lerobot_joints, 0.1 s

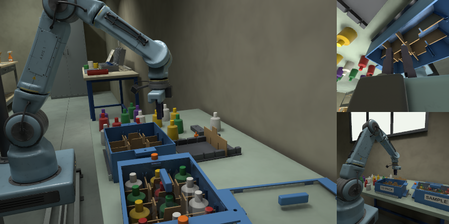R joints 5 18 -10 110 -13 61 -5, 491 -99 156, 1 -1 -100, -47 -89 0, 16. Torso joints 451. Base. Camera 253 -996 401, 27 93 -25, 95 -29 -4
{"j1.pos": 4.6, "j2.pos": 18.2, "j3.pos": -10.0, "j4.pos": 109.8, "j5.pos": -12.8, "j6.pos": 60.7, "j7.pos": -5.0, "grip.pos": 22, "t1.pos": 450.7, "forward.pos": 0.0, "left.pos": 0.0, "turn_left.pos": 0.0}

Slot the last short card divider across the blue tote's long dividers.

{"j1.pos": 2.2, "j2.pos": 25.1, "j3.pos": -12.7, "j4.pos": 100.6, "j5.pos": -10.7, "j6.pos": 63.7, "j7.pos": 8.4, "grip.pos": 22, "t1.pos": 450.8, "forward.pos": 0.0, "left.pos": 0.0, "turn_left.pos": 0.0}
